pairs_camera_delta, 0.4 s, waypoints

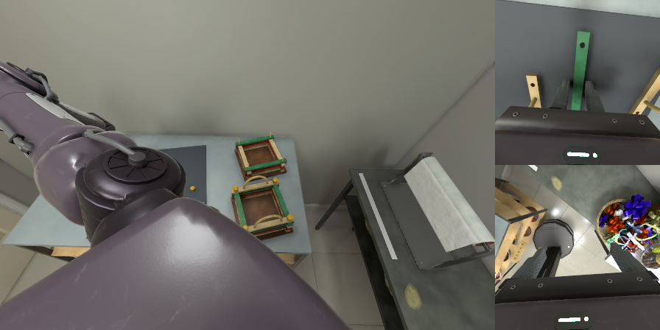R 472 274 143, 0 62 79, 64 60 -47, 110. L -483 48 814, 1 61 79, -14 -78 61, 26. Base. Head 50 52. Camera 696, 0 -62 -79

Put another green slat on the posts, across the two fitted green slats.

R: position x=+0 y=+1 z=+0 | L: position x=+0 y=+3 z=+4 rotation rx=+0.1 ry=-0.1 rz=+0.0 | base forward=+0 left=+0 turn_left=+0.0 | head pan=-0.1 tilt=+0.0
